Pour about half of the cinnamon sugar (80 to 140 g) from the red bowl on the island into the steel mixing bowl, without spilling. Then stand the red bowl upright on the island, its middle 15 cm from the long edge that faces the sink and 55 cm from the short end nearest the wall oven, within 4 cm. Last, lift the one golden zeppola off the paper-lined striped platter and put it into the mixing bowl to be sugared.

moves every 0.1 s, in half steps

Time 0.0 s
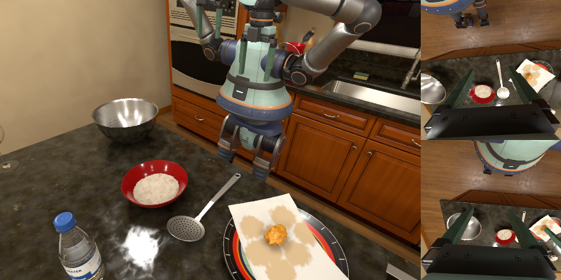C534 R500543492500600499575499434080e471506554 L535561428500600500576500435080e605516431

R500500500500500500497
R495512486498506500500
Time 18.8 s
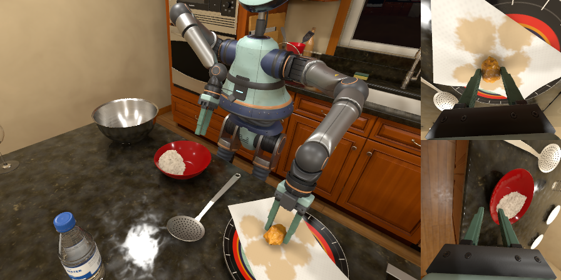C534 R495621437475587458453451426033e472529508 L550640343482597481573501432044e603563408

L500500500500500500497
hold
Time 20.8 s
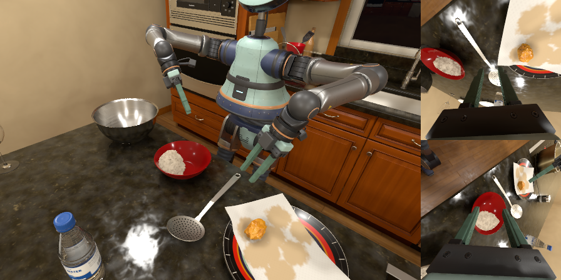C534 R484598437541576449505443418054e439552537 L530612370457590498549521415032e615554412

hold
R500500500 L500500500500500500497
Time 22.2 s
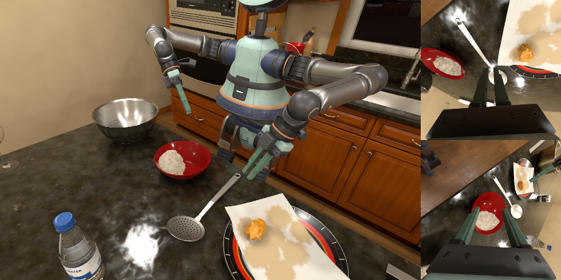C534 R485598437541576449505443418054e439552536 L530612370457590498549521415011e615554412

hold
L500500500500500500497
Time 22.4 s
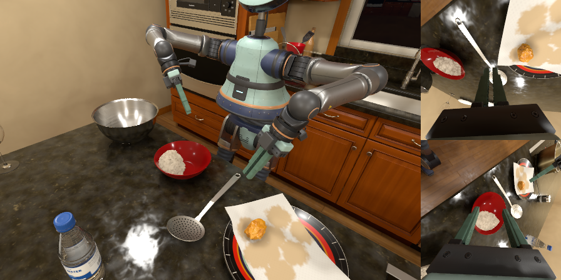C534 R485598437541576449505443418054e439552536 L530612370457590498549521415007e615554412

hold
L504506492500496498540
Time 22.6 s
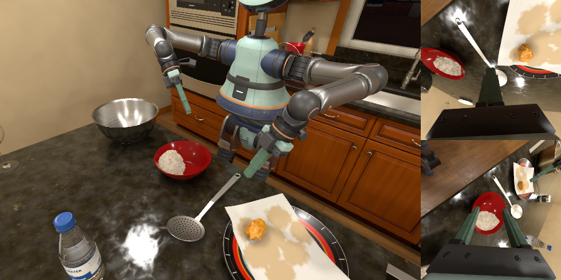C534 R485598437541576449505443418054e439552536 L530612370457590498549521415000e615554412

L509516478498488492540
L516530461495478486540
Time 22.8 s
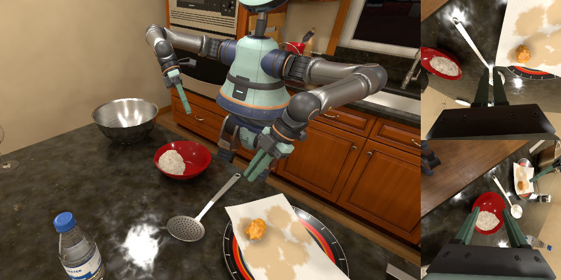C534 R485598437541576449505443418054e439552536 L531614368459591495553519417012e614554411

L523540445495470482540
L531546436495464478540
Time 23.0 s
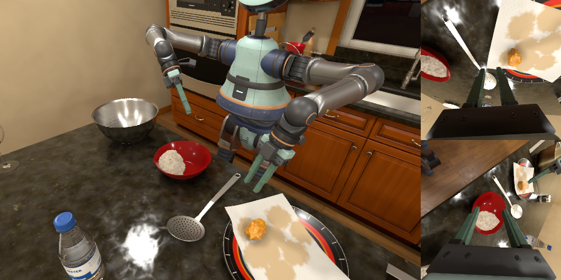C534 R485598438541576449505443418054e439552536 L534618362466594489563514423030e610554411

L529546437495464478532
L525540445495470480500
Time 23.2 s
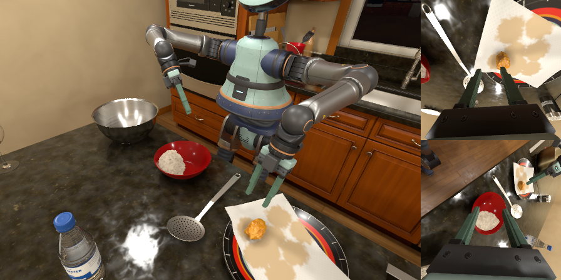C534 R485598437541576449505443418054e439552536 L536622357474595485571509430044e605554410

L518528461495478486500
L513516477496486492500
